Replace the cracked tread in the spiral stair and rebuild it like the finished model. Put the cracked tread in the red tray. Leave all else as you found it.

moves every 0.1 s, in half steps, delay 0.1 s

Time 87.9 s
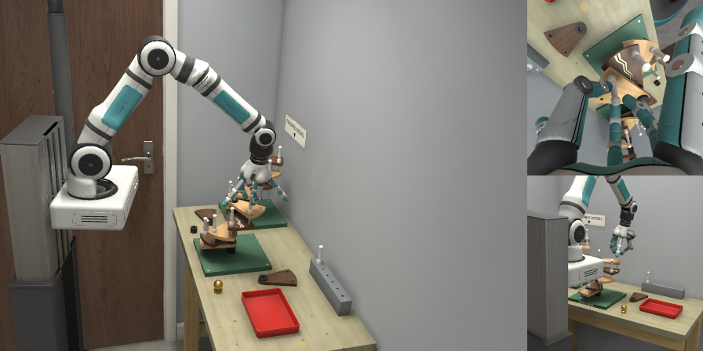C522 R503688655489598516463481591024t500480647i610465632m512516646r488517646l387463629e430568623

R497498497t500502500m499499500r500499500
Rt500505500m497496500r502496500
Rt500505500
Rt500505500m497496500r503496500
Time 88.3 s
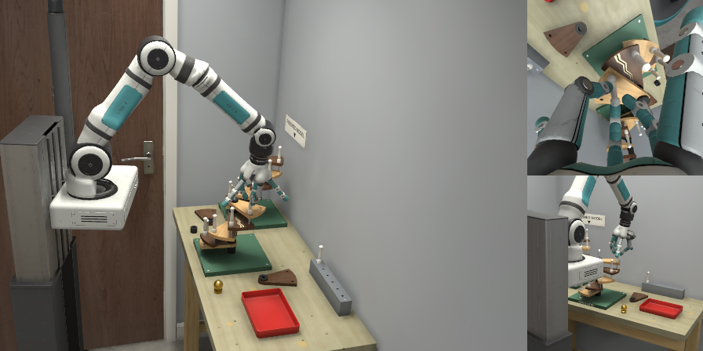C522 R503688655489598516463482591019t500483647i610465632m510514647r489515647l387463629e430568623

Rt500505500m497496500r503496500
Rt500505500m497496500r503496500
Rm497495500r503496500
Rt500506497i503499497m497495497r503495497l501500501
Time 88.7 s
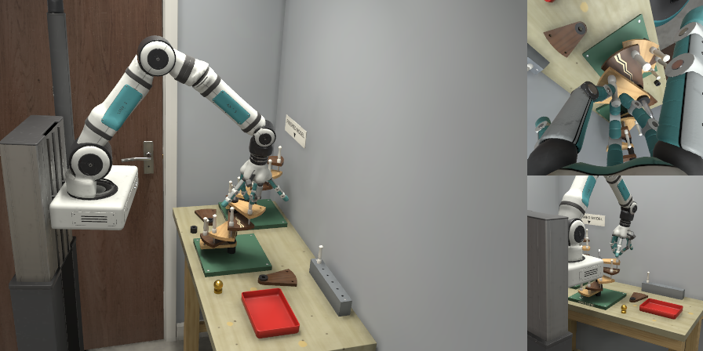C522 R503688655489598516463482591011t500487648i610465632m508511648r491512647l387463629e430568623

Rt500517489i500500499m491488490r509488490l503501503
Rt500526480i498501502m486481482r514481483l506502505
Rt500527478i495501504m485480481r515479481l508503507
Rt500526480i495501504r515479482
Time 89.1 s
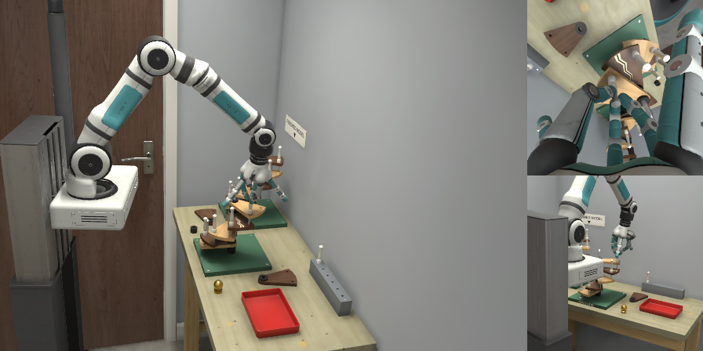C522 R503688655489598515463482591007t500490646i607466635m507509646r492511646l392465633e430568623

Ri495501504m486480483l506502505
Rt500525481l506502505
Ri497501502
R499496497
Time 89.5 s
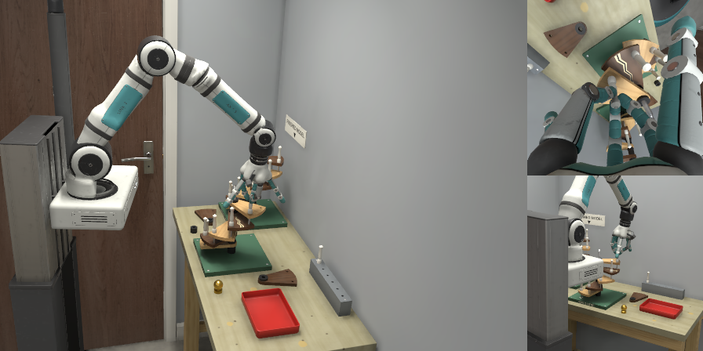C522 R503688655489598515463482591007t500490645i602467639m506509646r492511646l399467639e429568623

R499486497
R498470499i497501502
R496452498
R497438497
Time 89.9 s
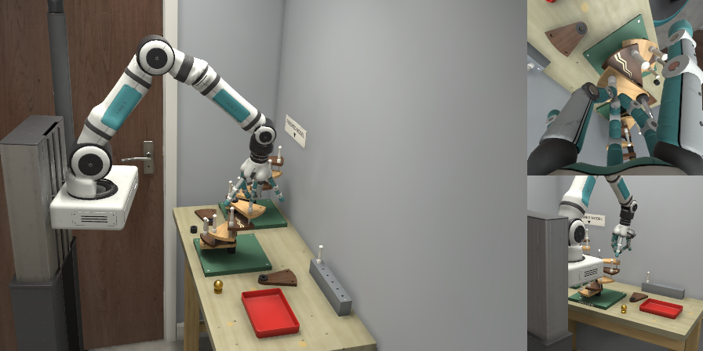C522 R503684655489598515463482591007t500490645i599468641m506509646r492511646l400468640e427566623

R499432497502506501500
R506434496502514501500
R521464492500526500500
R540498487500538500500
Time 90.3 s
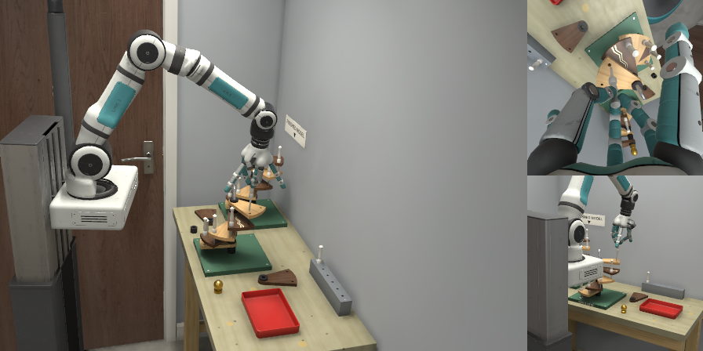C522 R504671655491598517469481593007t500490645i597468642m506509646r492510646l400468640e423564621

R564530482499550502500
R583548479500558500500
R590558477500560500500
R591558476501562498500
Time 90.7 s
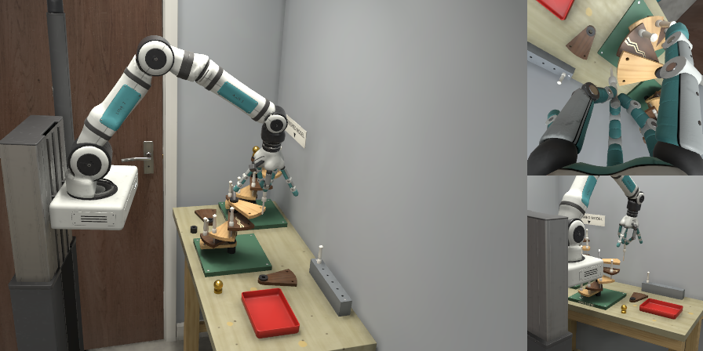C522 R520679652496598519506482598007t500490645i597468642m506509646r492510646l400468640e435571621

R588558477501562498500
R590558477501562498500m486481483r516479481
R590558477499562497500
R591558476499562497500
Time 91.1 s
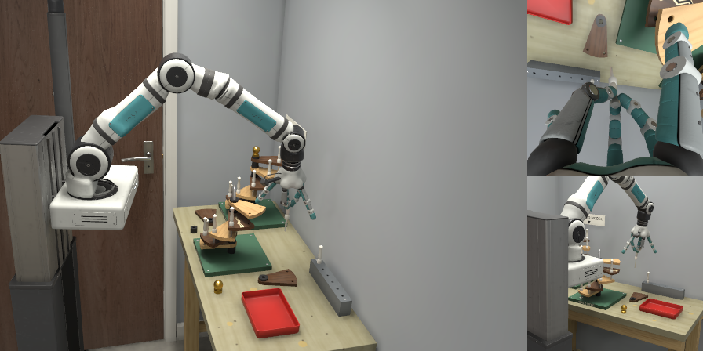C522 R540691647505598518549482585007t500490645i597468642m506509646r492510646l400468640e449584621

R593556476501562498500
R592558478501562498500
R587558480499560497500
R576556480499556497500
